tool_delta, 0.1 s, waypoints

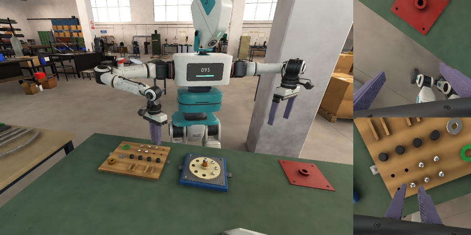R -104 491 736, 0 100 0, -74 0 67, 28. L 520 373 764, 0 100 0, -85 1 -52, 128. Base. Camera 539, 0 43 90, 100 -1 0

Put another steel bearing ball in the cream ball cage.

R501501530500500499500 L500500500499500500500 B500500500
